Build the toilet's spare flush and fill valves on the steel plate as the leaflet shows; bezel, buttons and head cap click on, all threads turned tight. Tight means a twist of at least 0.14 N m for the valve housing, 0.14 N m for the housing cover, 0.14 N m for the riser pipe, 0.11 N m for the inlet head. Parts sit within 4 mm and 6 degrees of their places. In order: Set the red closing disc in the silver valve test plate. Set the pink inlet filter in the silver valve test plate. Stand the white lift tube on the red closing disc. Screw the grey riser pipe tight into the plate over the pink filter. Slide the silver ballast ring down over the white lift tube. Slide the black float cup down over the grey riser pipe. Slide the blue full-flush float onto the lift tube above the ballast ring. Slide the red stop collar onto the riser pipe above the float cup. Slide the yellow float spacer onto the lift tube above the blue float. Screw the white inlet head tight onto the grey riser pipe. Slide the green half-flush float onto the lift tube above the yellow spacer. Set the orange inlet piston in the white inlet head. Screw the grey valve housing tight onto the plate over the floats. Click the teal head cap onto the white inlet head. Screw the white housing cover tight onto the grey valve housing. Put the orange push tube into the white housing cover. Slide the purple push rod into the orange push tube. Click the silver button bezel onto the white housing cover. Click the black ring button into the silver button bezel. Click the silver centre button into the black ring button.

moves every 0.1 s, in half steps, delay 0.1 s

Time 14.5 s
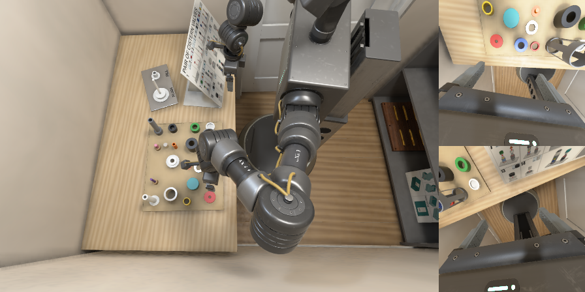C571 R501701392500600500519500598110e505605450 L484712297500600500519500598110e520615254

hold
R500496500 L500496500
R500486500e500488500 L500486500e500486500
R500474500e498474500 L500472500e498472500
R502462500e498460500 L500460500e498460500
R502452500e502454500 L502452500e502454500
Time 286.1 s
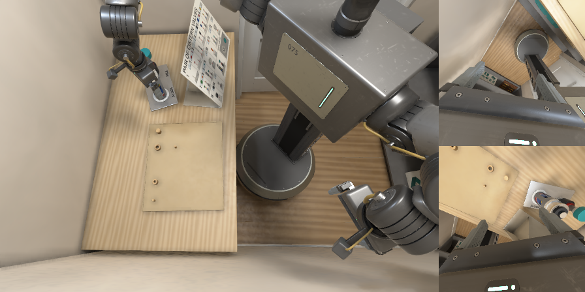C571 R425687373500600500433501574110e434601431 L564645256508599507459497591110e621558244

hold
hold
hold
hold
hold
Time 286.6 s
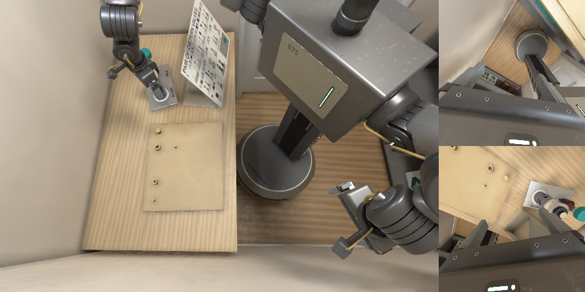C571 R425687373500600500433501574110e434601431 L564645256508599507459497591110e621558244

done
